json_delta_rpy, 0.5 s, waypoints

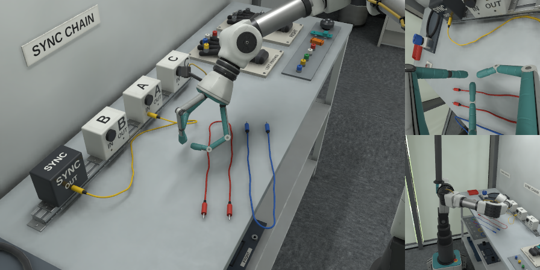R 528 13 63, 14 65 -74, -13 -73 -67, 22, tips 0 -18 168, 15 8 167, -15 9 167. Base. Camera 90 590 714, 42 -64 -64, -83 -55 0

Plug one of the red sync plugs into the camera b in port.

{"arm": {"position": {"x": -90.6, "y": 59.0, "z": -25.5}, "rotation": {"roll": -7.2, "pitch": 2.5, "yaw": 36.7}, "grip": 0.13, "thumb": {"thumb_x": 0.0, "thumb_y": 0.0, "thumb_z": -0.1}, "index": {"index_x": 0.1, "index_y": 0.0, "index_z": -0.1}, "middle": {"middle_x": 0.1, "middle_y": 0.4, "middle_z": -0.1}}, "base": {"forward": -0.1, "left": 0.0, "turn_left": 0.0}}
